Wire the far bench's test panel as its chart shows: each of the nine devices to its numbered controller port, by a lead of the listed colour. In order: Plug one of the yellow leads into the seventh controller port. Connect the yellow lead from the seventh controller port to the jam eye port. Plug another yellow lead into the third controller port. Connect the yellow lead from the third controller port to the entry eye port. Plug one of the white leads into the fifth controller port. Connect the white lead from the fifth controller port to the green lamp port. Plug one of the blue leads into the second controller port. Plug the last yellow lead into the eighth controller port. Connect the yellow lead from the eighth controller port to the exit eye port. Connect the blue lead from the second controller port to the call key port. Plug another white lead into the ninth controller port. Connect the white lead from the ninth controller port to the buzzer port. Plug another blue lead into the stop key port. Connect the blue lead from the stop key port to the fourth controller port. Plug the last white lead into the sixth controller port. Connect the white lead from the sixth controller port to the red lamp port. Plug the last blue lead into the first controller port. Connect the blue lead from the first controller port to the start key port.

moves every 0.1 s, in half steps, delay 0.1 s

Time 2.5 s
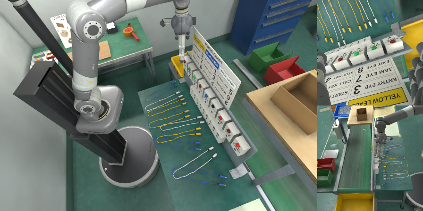C556 R518645433500600500509500600152t500408676i530590678m500590678r470590678e437568377

hold
Ri500503499r500503499
Ri500513494r500513494
Ri500520490r500520490
Ri500528482r500528482
Ri500522485r500522485
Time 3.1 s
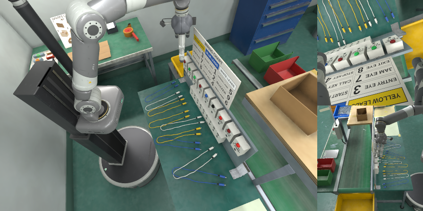C556 R518645433500600500509500600152t500408676i530605672m500590678r470605672e437568377

Ri500515489r500515489
Ri500508494r500508494
hold
Rt500501500m500499500
R500498500t500509500m500491500
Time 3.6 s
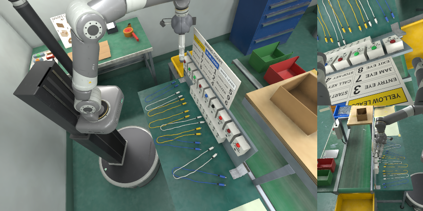C556 R518645433500600500509500600152t500407676i530624658m500590678r470624658e438568377

R500496500t500512500m500488500
Rt500511500m500489500
Rt500509499m500490499
Rt500508499m500489499
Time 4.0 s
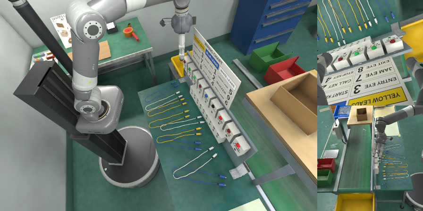C556 R518644433500600500509500600135t500419676i530624658m500577679r470624658e438568377

Rt500507500m500489500
Rt500507500m500488500
Rt500507500m500488500
Rt500508500m500488500
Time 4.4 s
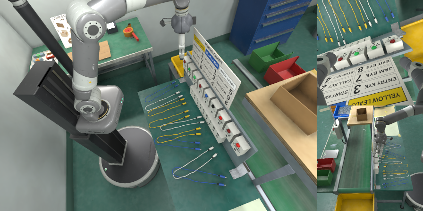C556 R518644433500600500509500600113t500427676i530624658m500564678r470624658e438568377

Rt500508500m500488500
Rt500508499m500488499e500492500
Rt500509500m500488495e502486499
R500502500t500509500m500488489e502482499
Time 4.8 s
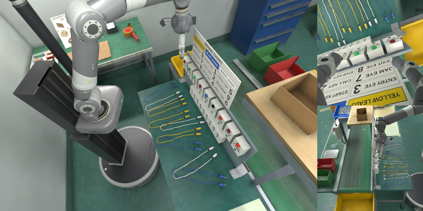C556 R518644434500600500509500600090t500436676i530623658m500549678r470623658e438568377

Rt500510500m500487483e502480499
Rt500510500m500489487e502476499
Rt500510499m500489492e504474499
Rt500511493m500497498e504472500
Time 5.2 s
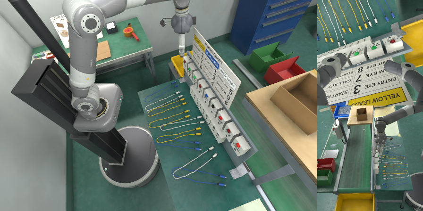C556 R518645434500600500509500600064t500446676i530623658m500533661r470623658e438563377

Rt500512488m500496499e504468500
Rt500512484m500498500e504466500
Rt500512487e506464500
Rt500510492e508464499
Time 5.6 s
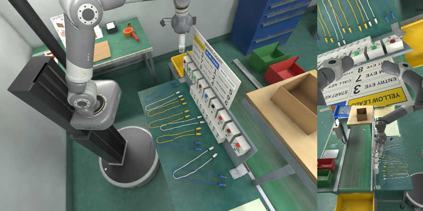C556 R518645434500600500509500600044t500461663i530623658m500529660r470623658e440556377

Rt500506499e509464501
Rt500499504i500499500m500492497r500499500e509464501
Rt500494504i500501499m500499500r500501499e509464501
Rt500502499e510464503
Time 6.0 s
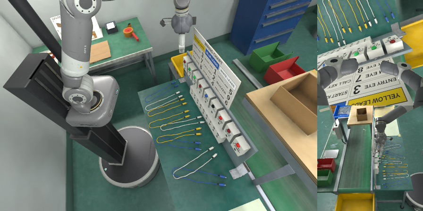C556 R518645434500600500509500600034t500467660i530622660m500525659r470622660e442548377

Ri500503497r500503497e510464503
Ri500504496m500502501r500504496e511466502
Ri500504496r500504496e511468502
Rm500501500e511468502
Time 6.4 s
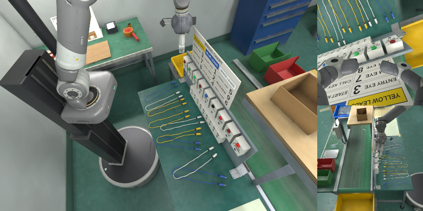C556 R518645434500600500509500600034t500469658i530621661m500527660r470621661e444541378

Re511468502
Re512468504
Re514468503
Re514470503
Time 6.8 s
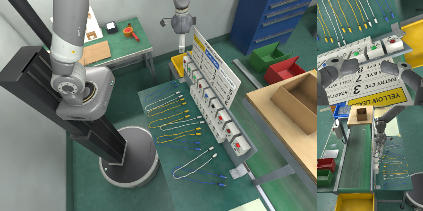C556 R518645434500600500509500600034t500470658i530621660m500527660r470621660e447534379

Re511476502
Re507480502
Re505484502
R499498498e505486502
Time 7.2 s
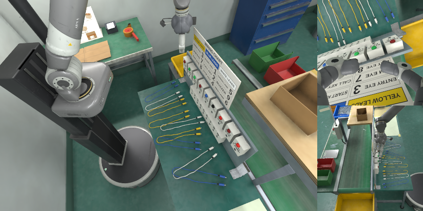C556 R518645434500600500509500600034t500470658i530621660m500527660r470621660e450528380

Re504490500
R500498500
hold
hold
hold
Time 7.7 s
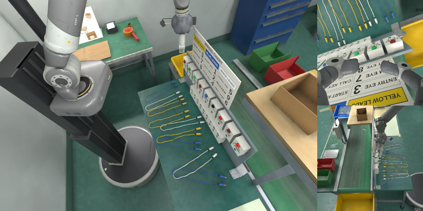C556 R518645433500600500509500600034t500470658i530621660m500527660r470621660e451526380

B500500502
B500500507
B500500515
B500500523
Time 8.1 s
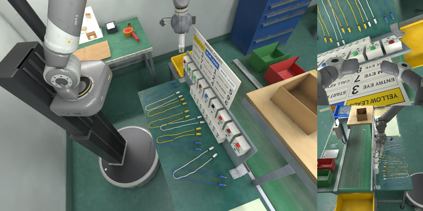C556 R517645435500600500507500600034t500470658i530621660m500527660r470621660e451526380

R497498503 B500500530
B500500537
B500500544
B500500551
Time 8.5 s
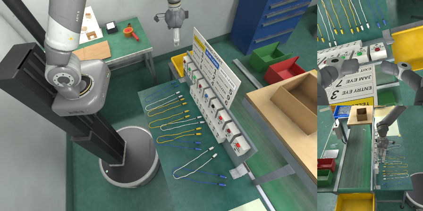C556 R509644449500600500497500600034t500470658i530621660m500527660r470621660e449526387

B500500557
R498500501 B500500562
B500500566
B500500570
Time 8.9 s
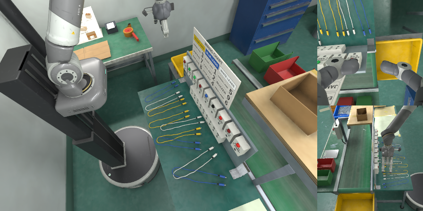C556 R492644471500600500479500598034t500470658i530621660m500527660r470621660e445526398

B500500574
B500500577
B500500579
B500500580
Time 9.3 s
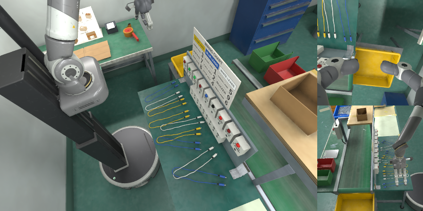C556 R464644493500600500457500590034t500470658i530621660m500527660r470621660e436526411

B500500581
B500500581
B500500580
B500500578
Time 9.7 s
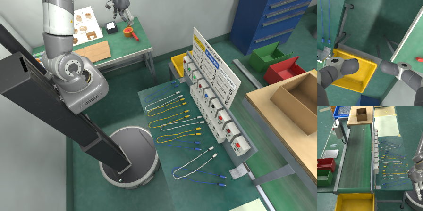C556 R430644510500600500436500577034t500470658i530621660m500527660r470621660e422526423

R500500500 B500500576
B500500573
B500500569
B500500565
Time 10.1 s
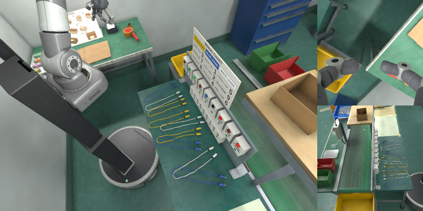C556 R395645517500600500420500560034t500470658i530621660m500527660r470621660e408526431

B500500560
B500500554
R502498499 B500500548
B500500542
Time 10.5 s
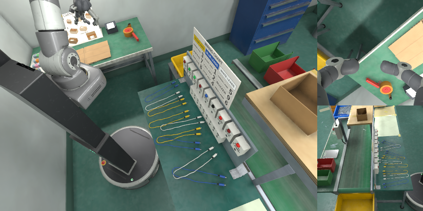C556 R367645517500600500410500544034t500470658i530621660m500527660r470621660e395526435

R502500499 B500500535
B500500527
R503500501 B500500520
B500500512
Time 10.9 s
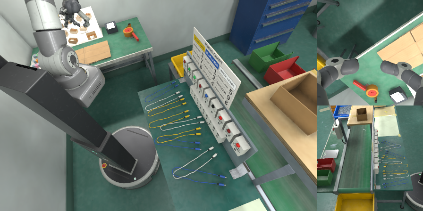C556 R353644515500600500406500535034t500470658i530621660m500527660r470621660e387526436

R504500500 B499500505
B490500501
B476500499
B462500499
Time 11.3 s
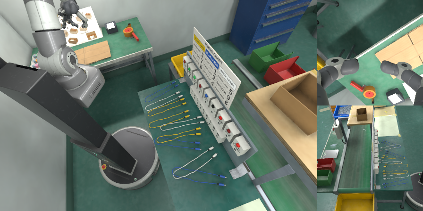C556 R350645512500600499406500534034t500470658i530621660m500527660r470621660e385526434

B453500500
B452500500
R500500500 B460500500
B473500500
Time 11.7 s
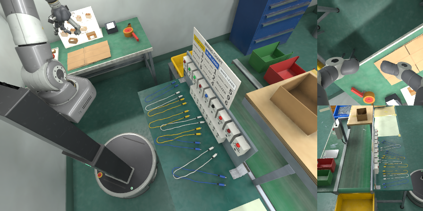C556 R344644494500600500406500534034t500470658i530621660m500527660r470621660e379526417

B489500499
B499500493
B501500482
B500500469
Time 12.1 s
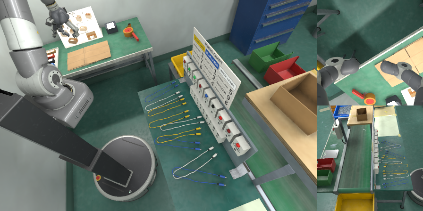C556 R344645489500600500406500535034t500470658i530621660m500527660r470621660e377526410

R503498497 B500500458
R504498499 B500500449
B500500441
B500500434
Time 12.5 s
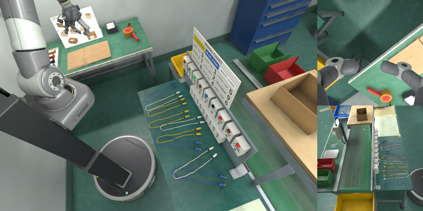C556 R365644491500600500412500548034t500470658i530621660m500527660r470621660e385526409

B500500428
B500500425
R502500499 B500500425
R502500499 B500500426
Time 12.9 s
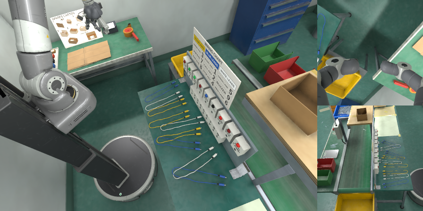C556 R399644489500600500425500566034t500470658i530621660m500527660r470621660e400526404

B500500429
B500500434
B500500440
B500500448
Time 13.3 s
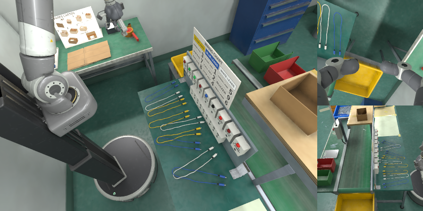C556 R431644480500600500441500581034t500470658i530621660m500527660r470621660e414526397

R498500501 B500500458
B500500469
B500500481
R496500501
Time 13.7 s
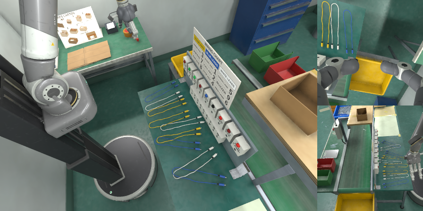C556 R447644472500600500451500587034t500470658i530621660m500527660r470621660e421526391

hold
hold
hold
hold
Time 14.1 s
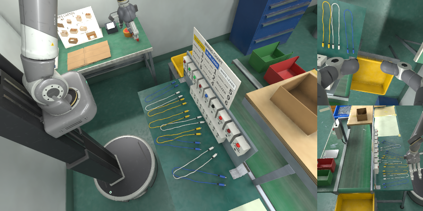C556 R447645472500600500451500587034t500470658i530621660m500527660r470621660e422526390

hold
R502504499
R508510499503500501500
R514516497503498501500
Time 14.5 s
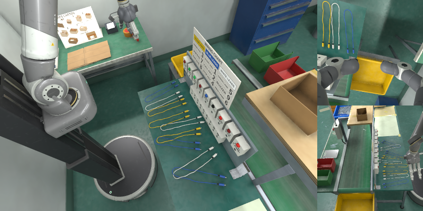C556 R447645472500600500451500587034t500470658i530621660m500527660r470621660e422526390

R519520495504498500500
R525528493504498500500
R531534491507498502500
R534540489509498501500
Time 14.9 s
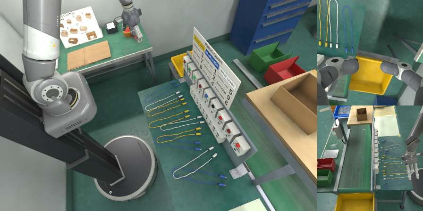C556 R452651471499600503450497586034t500470658i530621660m500527660r470621660e425528390

R537544486509498501500
R540548483511498500500
R544554481511498500500
R547556478513498499500
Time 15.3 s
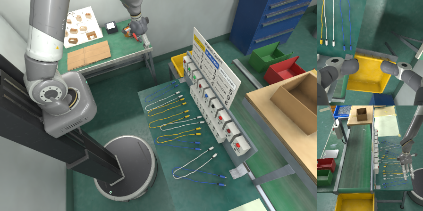C556 R461661468498599510449490585034t500470658i530621660m500527660r470621660e432531389

R548558473514500497500
R548560469516500496500
R549560466516500496500e542522480
R550560462516502496500r500505496e543524477
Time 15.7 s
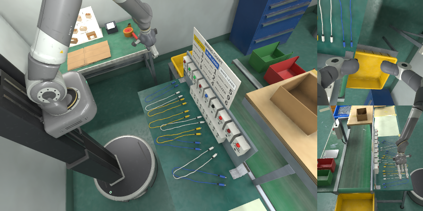C556 R472675462499598520448482583034t500470658i530621660m500527660r470621660e441536386

R548560458517502494500e545526472
R549560454519504493500r500503497e547528467
R549558447518506491500e548530463
R547556444517506489500
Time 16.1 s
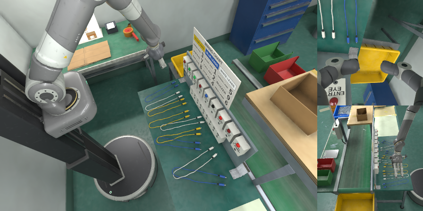C556 R481686455503595531449475582034t500470658i530621660m500527660r470625657e452542380

R544554441515508488500
R541550438514508486500
R537544435513508484500e540534447
R536540431513510482500
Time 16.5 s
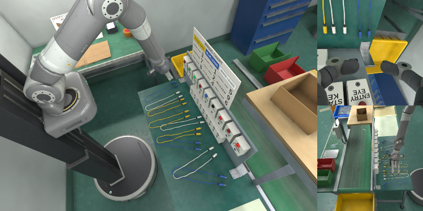C556 R492698442513590541451470582034t500470658i530621660m500527660r470625657e462549370

R533538430511512483500
R527536430509512484500e533538440
R522530428508512482500e531540435
R521526426506512481500e526538439
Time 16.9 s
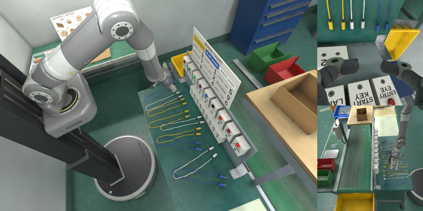C556 R500708425530583547454469584034t500470658i530621660m500527660r470625657e470557358

R515522428504512481500e520536441
R511520432502512482500e517536442
R509516433500512483500e513534444
R506512436498512484500e510532447
